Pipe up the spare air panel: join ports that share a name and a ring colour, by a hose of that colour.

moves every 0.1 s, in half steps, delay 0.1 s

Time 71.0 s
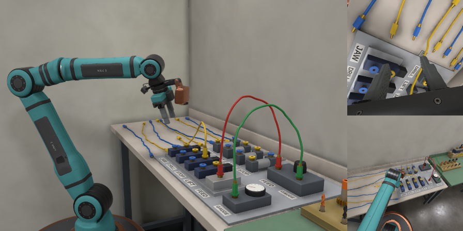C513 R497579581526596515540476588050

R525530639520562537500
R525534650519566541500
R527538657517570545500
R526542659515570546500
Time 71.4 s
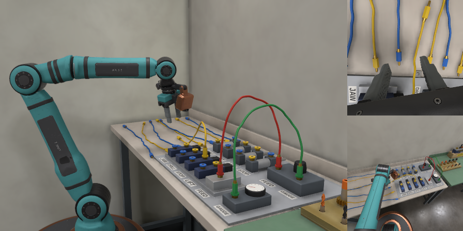C513 R501584604511598518572479566050

R524546648512566543500
R520550629509556538500
R513556592507538526500
R505554555504522517500
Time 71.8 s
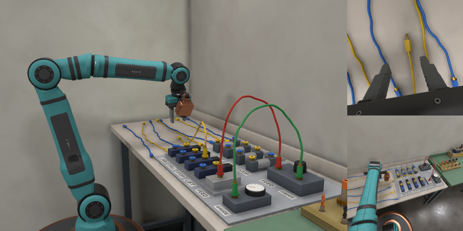C513 R506592627496597522593496535050

R499540525
hold
hold
hold
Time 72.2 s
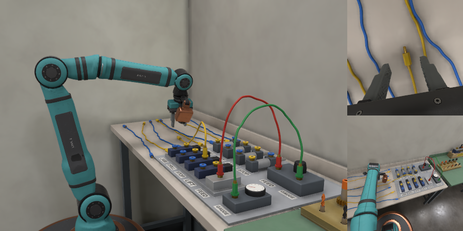C513 R506598632493597524596500529050

hold
R500498500
hold
hold
R501498498
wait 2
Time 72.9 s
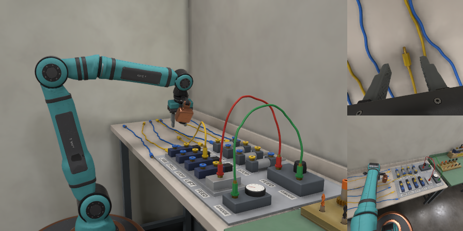C513 R506598632493597524596500529050

hold
R498500499502500501474
R499510497506500502500
R498522493514500503500
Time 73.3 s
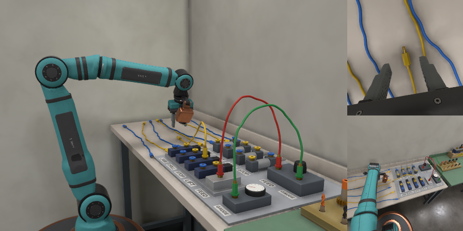C513 R506598632493597524596500529038

R500540487525500507500
R501554485533500510500
R500558489529500509500
R499552497521500506500
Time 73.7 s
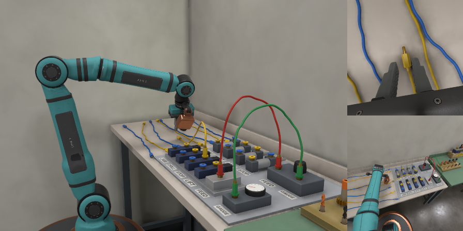C513 R507604630489593535596500529024

R496542505
R494534511
R495522509
hold
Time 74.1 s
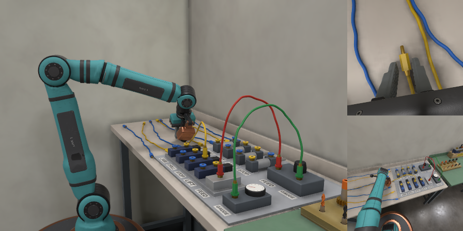C513 R507612630487589543596500529024

hold
hold
R498498499500500500476
hold
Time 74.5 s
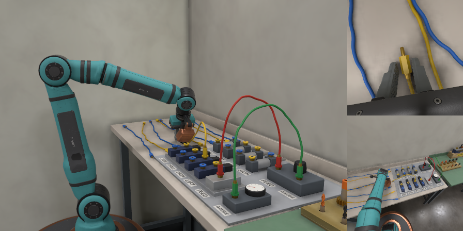C513 R506614631487589543596500529024

hold
hold
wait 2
R500476500
R501454498499500497500
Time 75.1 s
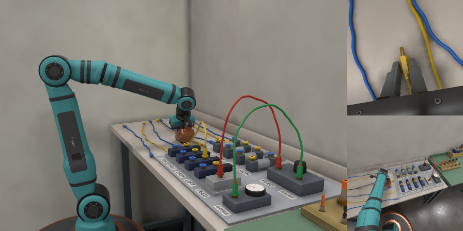C513 R506614631487589543596500529015

R511424487489496489500
R522410470478492479500
R540416449461486466500
R556430431448482457500
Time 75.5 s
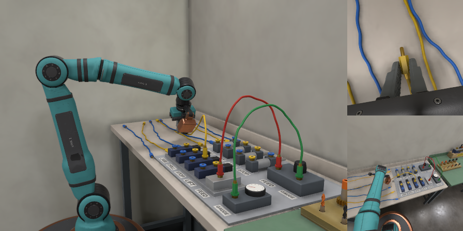C513 R509602628492593536595496532015

R563444421437480451500
R570448415432478449500
R571450413427478449500
R571450413425478451500
